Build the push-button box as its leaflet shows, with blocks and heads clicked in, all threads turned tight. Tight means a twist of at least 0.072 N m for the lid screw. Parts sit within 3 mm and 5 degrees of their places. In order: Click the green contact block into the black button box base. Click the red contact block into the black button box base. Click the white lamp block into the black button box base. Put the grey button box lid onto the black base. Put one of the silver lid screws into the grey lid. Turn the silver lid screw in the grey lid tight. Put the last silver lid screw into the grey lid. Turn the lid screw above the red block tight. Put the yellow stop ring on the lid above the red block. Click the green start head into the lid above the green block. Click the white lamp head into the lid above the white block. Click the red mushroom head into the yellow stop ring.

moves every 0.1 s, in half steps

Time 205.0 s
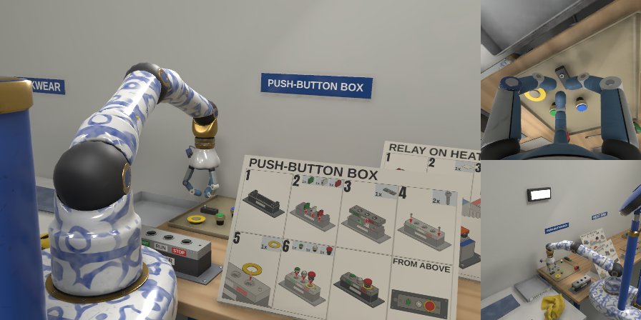C514 R474603566500600500599500512017t500484632i514508633m486508633e448517493

hold
R500498500
R502502500
R504516500500500502500
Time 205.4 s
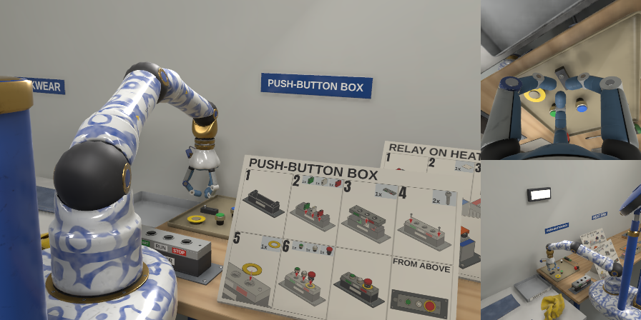C514 R474604566500600500599500512017t500484632i514508633m486508633e448516493

R504530500
R504538500
R502538500
R500524500
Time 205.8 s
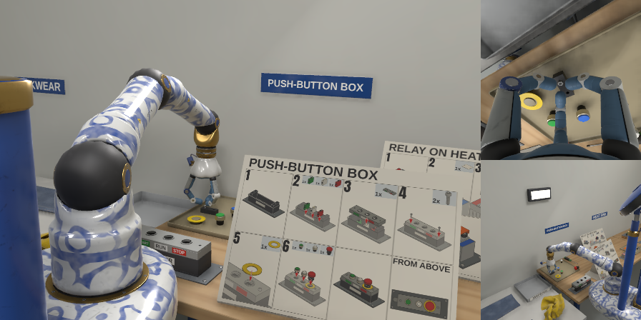C514 R475611566499600500599501512017t500484632i514508633m486508633e449520495

hold
R500498500502500500500
hold
hold
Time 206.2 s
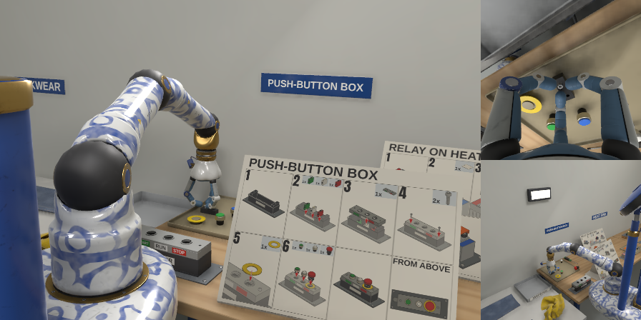C514 R475612566499600501599501512017t500484632i514508633m486508633e449520495

R498500498
Rt500502500i498499500m503499500
R498500498t500504500i496498500m505498500
Rt500504500i496498500
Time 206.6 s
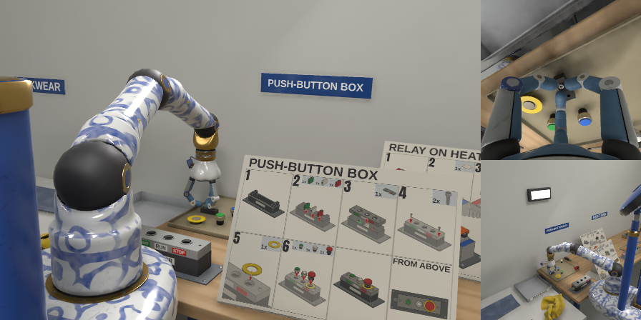C514 R474612566499600501599501512013t500486632i513507633m488507633e449520494

Rt500504500i496498500m505497499
Rt500504501i496497500m505497500
Rt500504500i496497500
Rt500500499i499499499m501499499
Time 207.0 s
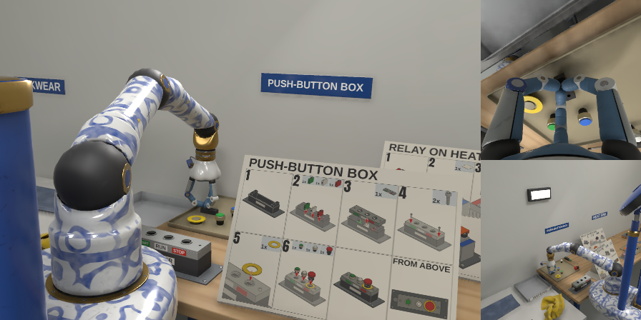C514 R474612566499600501599501512004t500490633i509505634m492505634e449520494

Rt500502497i495497495m504497495
hold
Rt500504498i495498497m505498497
Rm506498497
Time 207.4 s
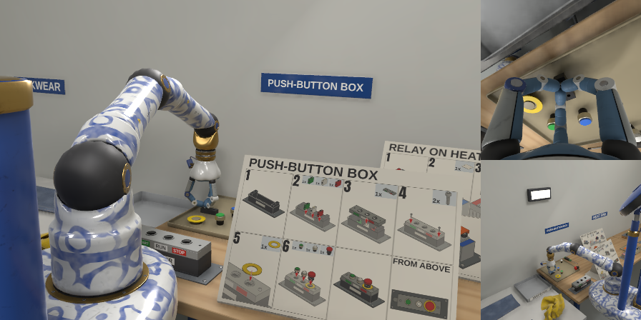C514 R474612566499600501599501512004t500489632i509505632m492504632e449520494

Rt500505498i494497497m506497497
Rt500505497i493496496m507496496
R500498500t500506497i492496495m508495495
R500474498
